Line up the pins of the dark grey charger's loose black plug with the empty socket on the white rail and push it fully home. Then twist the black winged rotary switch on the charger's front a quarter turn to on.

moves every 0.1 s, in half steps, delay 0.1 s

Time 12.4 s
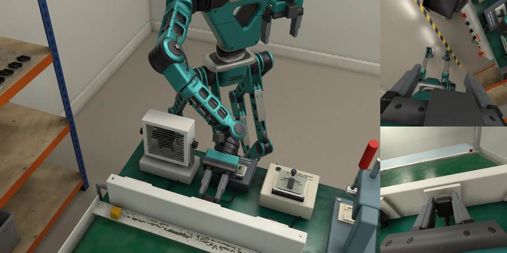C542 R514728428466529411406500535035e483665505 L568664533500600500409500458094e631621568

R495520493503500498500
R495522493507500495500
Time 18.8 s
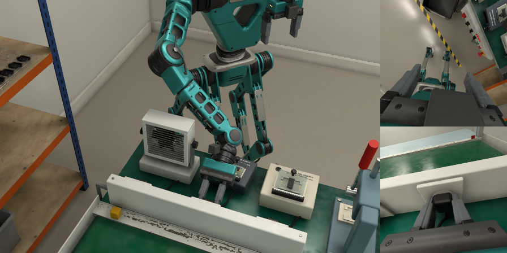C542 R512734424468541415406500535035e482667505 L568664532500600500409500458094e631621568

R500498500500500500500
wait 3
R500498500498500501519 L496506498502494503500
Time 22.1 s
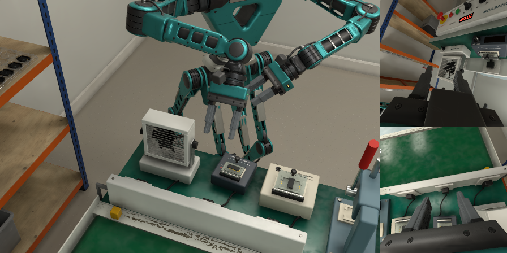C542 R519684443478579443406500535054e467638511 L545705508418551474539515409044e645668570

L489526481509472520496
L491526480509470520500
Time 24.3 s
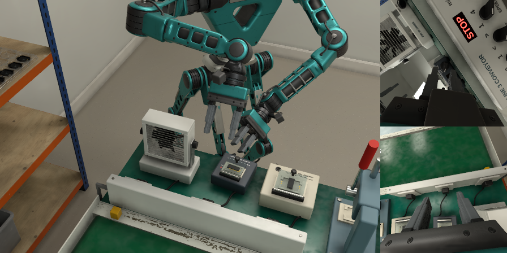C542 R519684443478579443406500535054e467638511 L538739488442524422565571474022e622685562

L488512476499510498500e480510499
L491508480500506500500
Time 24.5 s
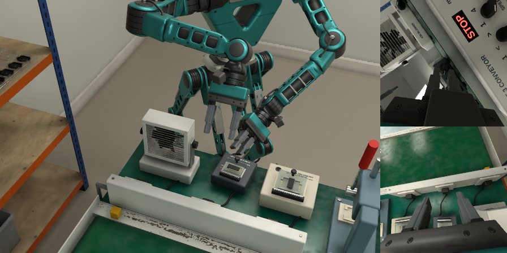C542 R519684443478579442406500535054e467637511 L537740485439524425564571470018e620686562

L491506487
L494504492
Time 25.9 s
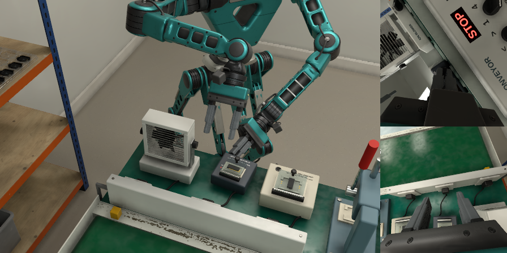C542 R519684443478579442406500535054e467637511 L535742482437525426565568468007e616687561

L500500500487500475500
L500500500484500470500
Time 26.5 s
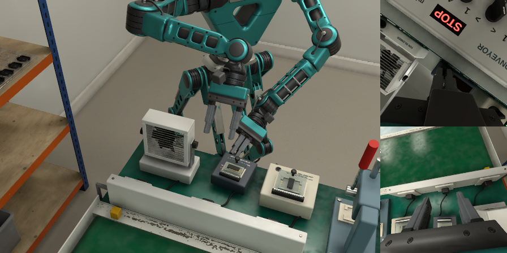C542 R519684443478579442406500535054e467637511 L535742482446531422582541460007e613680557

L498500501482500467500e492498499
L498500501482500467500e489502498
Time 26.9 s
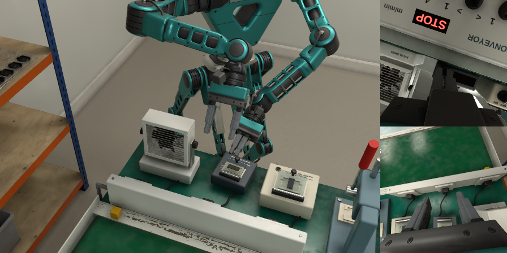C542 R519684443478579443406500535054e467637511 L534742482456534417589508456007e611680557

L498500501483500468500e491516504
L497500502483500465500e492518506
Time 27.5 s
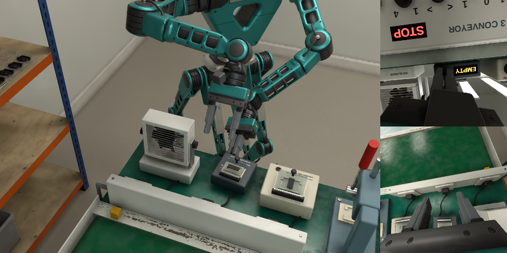C542 R519684443478579443406500535054e467637511 L534742482469532410584465459007e608687559

L497500502483500468500e486520508
L497500502484500470500e485518506
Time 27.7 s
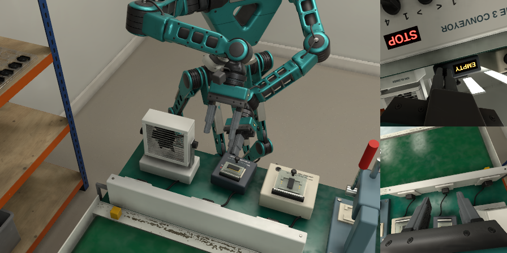C542 R519684443478579443406500535054e467637511 L534742482472530409580455461007e607688559

L497500502484500470500e486518508
L497502502487502475500
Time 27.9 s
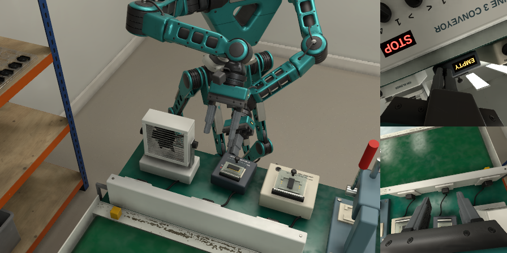C542 R519684443478579443406500535054e467638511 L534742482477527407572441465007e605691560

L497502502491502480500e490512507
L497502502492500486500
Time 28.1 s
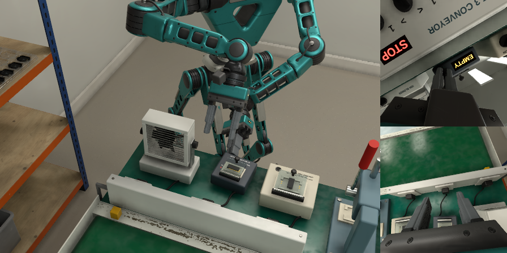C542 R519684443478579443406500535054e467637511 L534742482479525405566432468007e603692561

L497502502497500492500e497514507
L497502502498500497500
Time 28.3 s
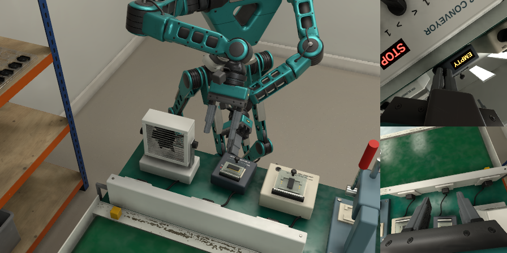C542 R519684443478579442406500535054e467637511 L534742482481524405563429469007e603693562

L498502501499502498500
hold
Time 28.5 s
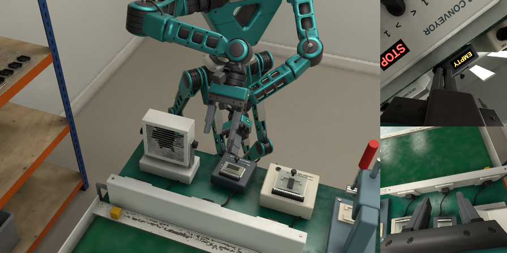C542 R519684443478579443406500535054e467638511 L534742482481523405563428470007e603694562

hold
L498502501500500500517
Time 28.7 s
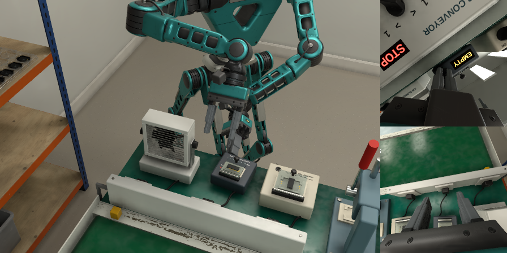C542 R519684443478579442406500535054e467638511 L534742482480524405562428469007e603694562

hold
hold
hold
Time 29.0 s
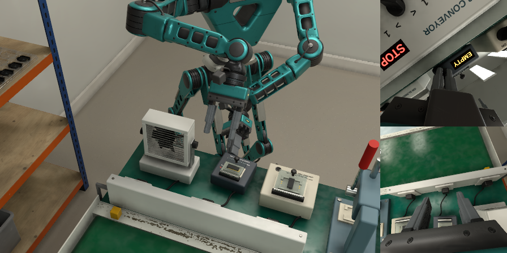C542 R519684443478579442406500535054e467638511 L534742482480524405563428469009e603694562

hold
hold
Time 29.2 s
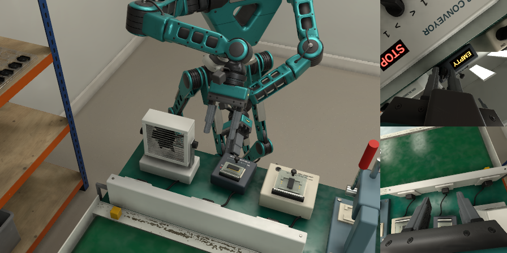C542 R519684443478579442406500535054e467637511 L534741482481523405562428470024e603694562

hold
L497502507
L501502516500502500505
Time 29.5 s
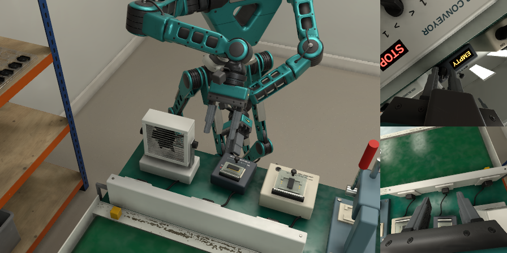C542 R519684443478579442406500535054e467638511 L534741482481523405562428470024e603694562

L510498525
L517490532500500500506
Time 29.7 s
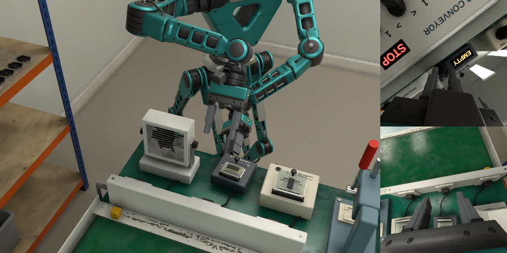C542 R519684443478579443406500535054e467638511 L534742484480523405562428470024e604694562

L521482537
L521472541
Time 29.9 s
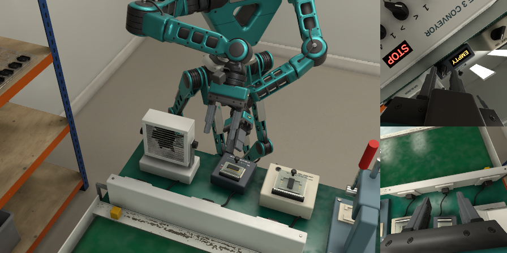C542 R519684443478579443406500535054e467638511 L536741487480523405562428470030e608694562

L524464544
L524462544
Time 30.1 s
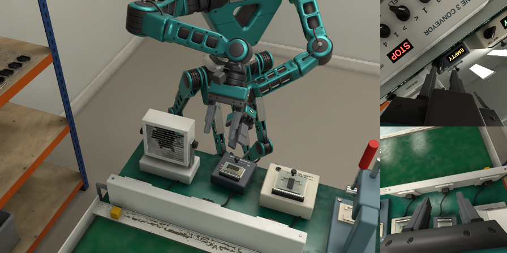C542 R519684443478579443406500535054e467638511 L539737493480523405562428469030e615691563

L518468533
L510478522
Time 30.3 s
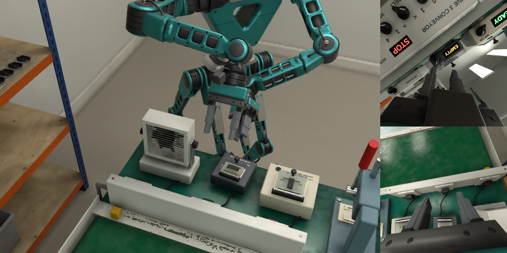C542 R519684443478579442406500535054e467638511 L541733497480523405562428469030e618691563

L504490509
L501498502
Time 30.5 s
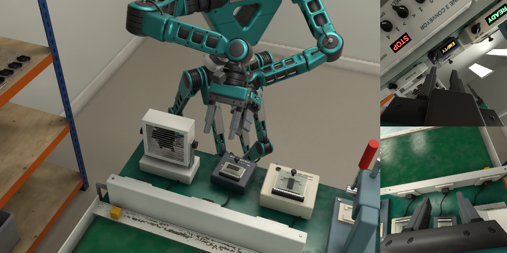C542 R519684443478579442406500535054e467638511 L542731500480523405562428469030e620689564

hold
L500500500
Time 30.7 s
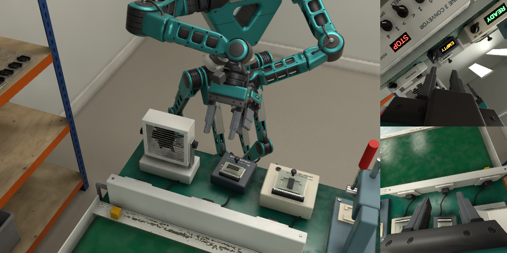C542 R519684443478579443406500535054e467638511 L542731500480523405562428470030e620689564

hold
hold
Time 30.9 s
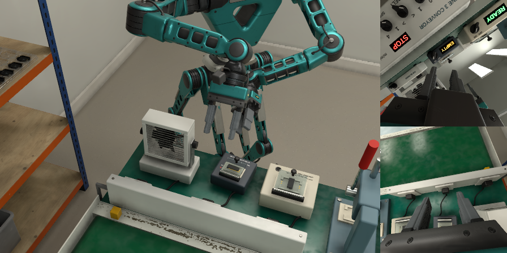C542 R519684443478579443406500535054e467638511 L542731500480523405562428470030e620689564

hold
hold
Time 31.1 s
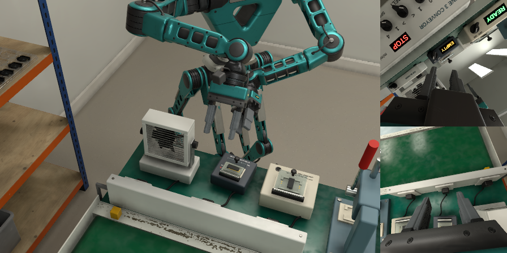C542 R519684443478579443406500535054e467638511 L542731500480523405562428470030e620689564

hold
hold
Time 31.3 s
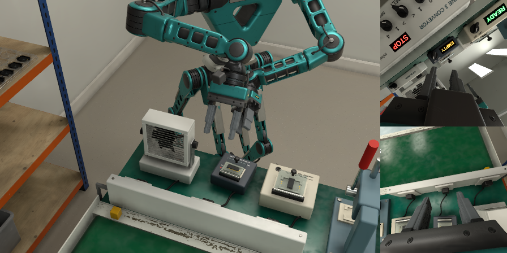C542 R519684443478579443406500535054e467638511 L542731500480523405562428470030e620689564

done
